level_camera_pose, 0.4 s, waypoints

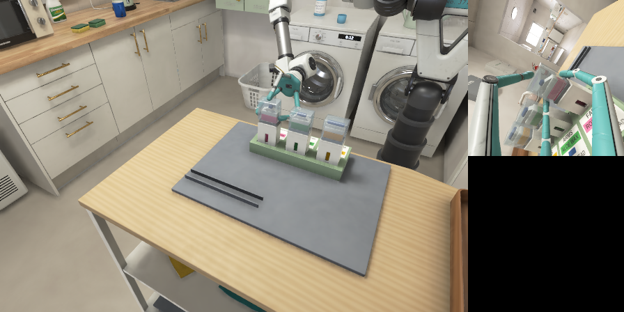R 94 434 737, -49 7 -87, 6 100 4, 64, tips 0 -36 199, 34 20 199, -34 20 199. Base. Camera 601, -2 64 77, 100 3 0
R524608434451507413506600504064t500500500i500500500m500500500 B500500500

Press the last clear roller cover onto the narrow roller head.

R525609434451507413506600504050t500514498i468488492m532489492
